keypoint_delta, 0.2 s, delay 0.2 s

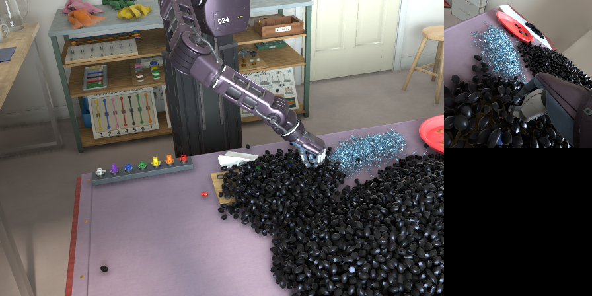R 204 702 1124, 2 100 8, 99 0 -14, 1, tips 13 28 104, 13 48 105, 5 37 61, -8 34 54, -18 33 49. Base. Camera 733, -3 49 87, 100 7 0

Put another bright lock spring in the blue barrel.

R499505490500500500500500500t500499500i500500500m500500499r500501500l500500500 B500500500
